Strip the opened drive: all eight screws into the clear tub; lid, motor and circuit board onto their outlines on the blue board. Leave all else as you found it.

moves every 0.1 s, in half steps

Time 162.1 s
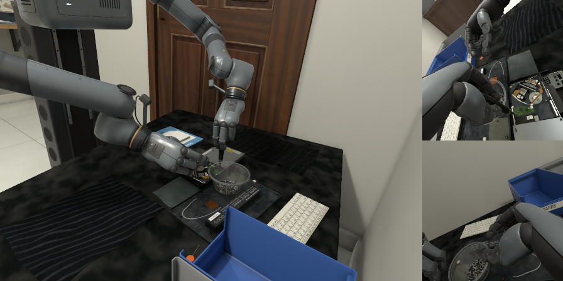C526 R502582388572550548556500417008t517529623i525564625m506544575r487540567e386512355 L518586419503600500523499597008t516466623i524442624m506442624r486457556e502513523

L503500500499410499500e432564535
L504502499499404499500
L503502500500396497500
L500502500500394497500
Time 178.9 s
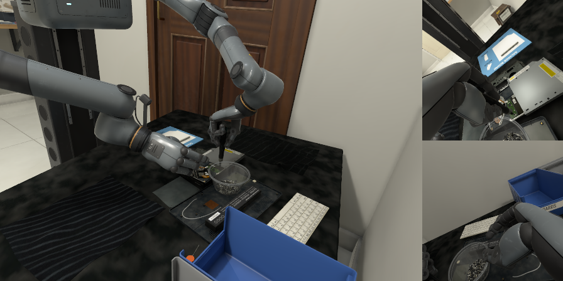C526 R502582388572550548556500417008t517529623i525564625m506544575r487540567e386512355 L520585420497600497582501443008t516466623i525442624m506442624r486457556e505503477

L501498501
L500502503
L500506503
hold
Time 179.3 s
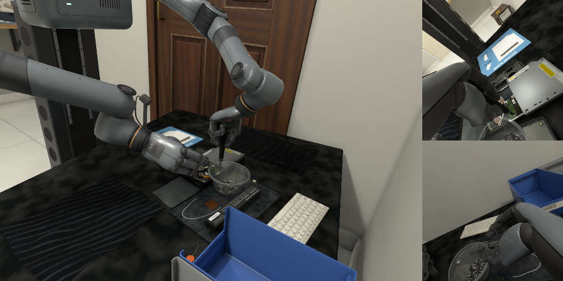C526 R502582388572550548556500417008t517529623i525564625m506544575r487540567e386512355 L520586420497600497582501443008t516466623i525442624m506442624r486457556e505504477

hold
hold
hold
hold
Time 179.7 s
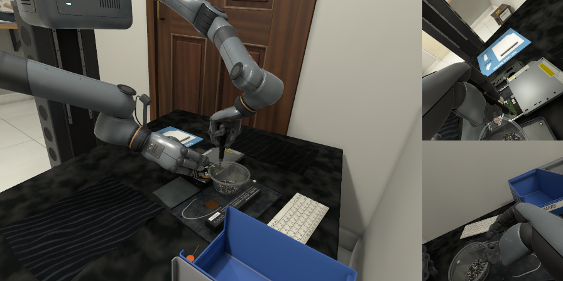C526 R502582388572550548556500417008t517529623i525564625m506544575r487540567e386512355 L520586420497600497582501443008t516466623i525442624m506442624r486457556e505504477

hold
L499502499501482499500
L499504499503458500500
L499504499501428501500
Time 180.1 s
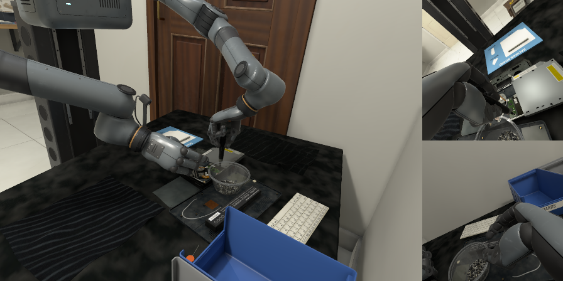C526 R502582388572550548556500417008t517529623i525564625m506544575r487540567e386512355 L519586420498600498590501456008t516466623i525442624m506442624r486457556e505504479

L499502501500404500500
L497502503500394500500e517514609
L496502501500390500500
L494502497500390500500
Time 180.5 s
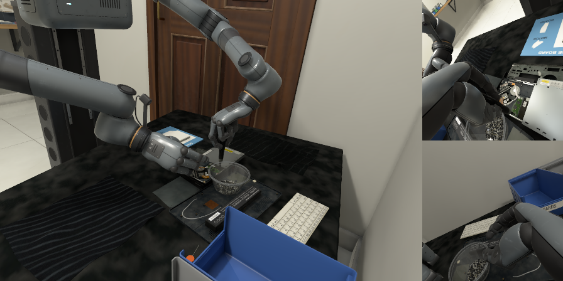C526 R502582388572550548556500417008t517529623i525564625m506544575r487540567e386512355 L519586420501600498592500540008t516466623i525442624m506442624r486457556e508507500

L494502497500390500500
L496502496500394500500
L496502496499400499500
L497502497499408499500e464528565
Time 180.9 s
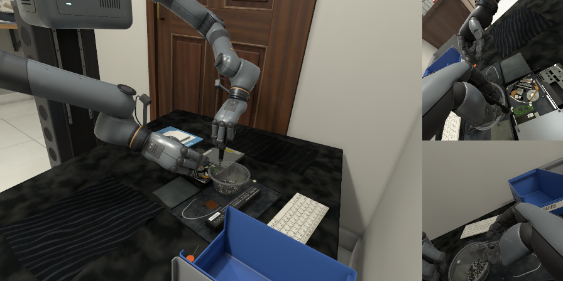C526 R502582388572550548556500417008t517529623i525564625m506544575r487540567e386512355 L518586419503600500538499592008t516466623i525442624m506442624r486457556e506509520

L500502497499414499500
L503502500499412499500e434566539
L504502501499406499500
L504502501500398497500
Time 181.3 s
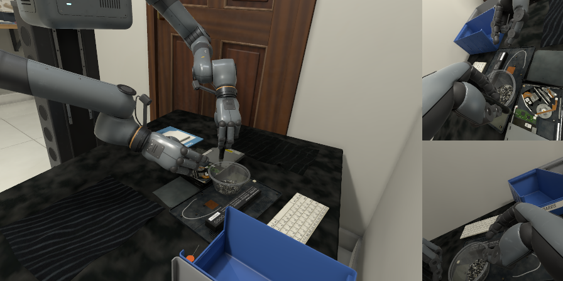C526 R502582388572550548556500417008t517529623i525564625m506544575r487540567e386512355 L518585419502600501471500596008t516466623i524442624m506442624r486457556e493522528

L500502500500392497500
L499502499500390497500
L500504497501390496500
L499504499501390496500
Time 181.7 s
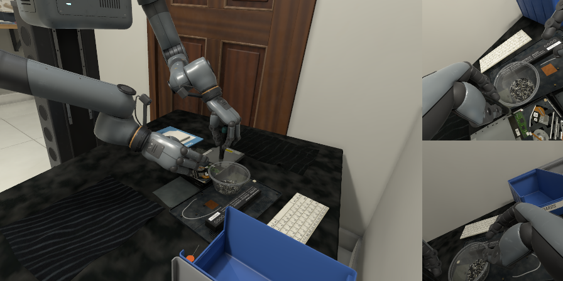C526 R502582388572550548556500417008t517529623i525564625m506544575r487540567e386512355 L519585418501600502411500545008t516466623i525442624m506442624r486457556e472539518

L499504499503390497500e448528401
L499504499503388497500e486506400
L500504500503392497500e508492401
L500500500503412497500
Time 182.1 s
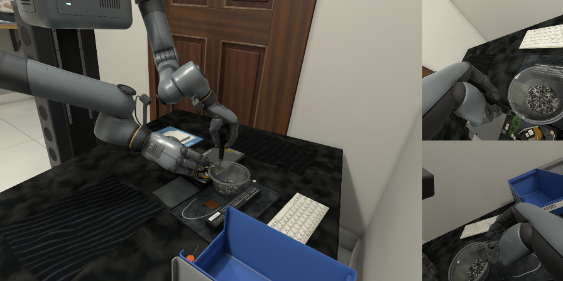C526 R502582388572550548556500417008t517529623i525564625m506544575r487540567e386512355 L519585418500600502405501467008t516466623i524442624m506442624r486457556e466541497

L501492499503440500500
L503490500501504501500e508498500
L501494501501570504500e525504572
L500498503501602504500
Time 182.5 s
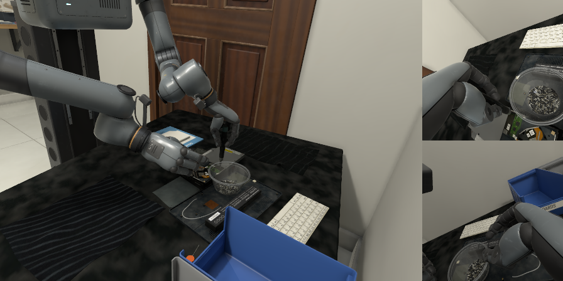C526 R502582388572550548556500417008t517529623i525564625m506544575r487540567e386512355 L519584418499600504401499485008t516466623i525442624m506442624r486457556e468541497

L501498501500610506500
R500500500 L500498500499612504500
L500498497496614504500
L500498500496614504500
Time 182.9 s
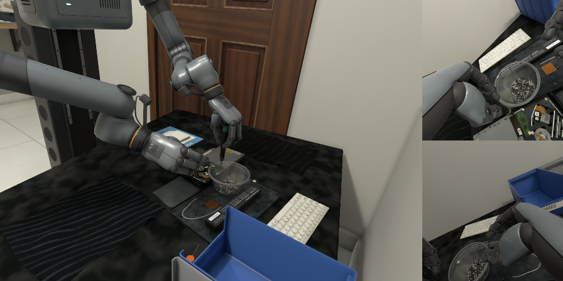C526 R502582388572550548556500417008t517529623i525564625m506544575r487540567e386512355 L519584418500600504423497564008t516466623i525442624m506442624r486457556e477536518

L503496503496612504500e581430566
L503496503496606504500
L506496503494602506500
L501496499494598506500
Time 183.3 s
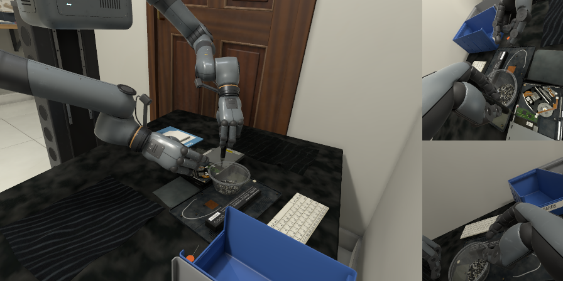C526 R502582388572550548556500417008t517529623i525564625m506544575r487540567e386512355 L520584419500600503490497600008t516466623i525442624m506442624r486457556e495520527

L499496496496596504500
L493496496496596504500
L494496497496598504500
L497498500494600506500
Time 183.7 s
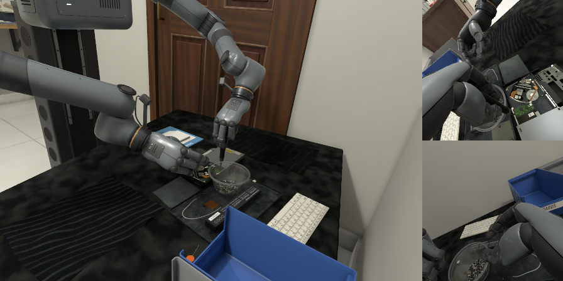C526 R502582388572550548556500417008t517529623i525564625m506544575r487540567e386512355 L519585419500600501551499586008t516466623i525442624m506442624r486457556e506509518

L500498503494604506500
L503498506496608504500
L503498503494612503500
L501500501496614501500e496478378
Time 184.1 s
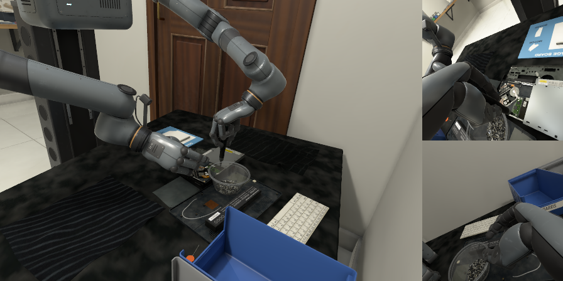C526 R502582388572550548556500417008t517529623i525564625m506544575r487540567e386512355 L520585420497600498599503513008t516466623i525442624m506442624r486457556e508508496

L500500500497614500500
L500498500497606500500
L499500501499580499500e487486442
L499502501499548496500
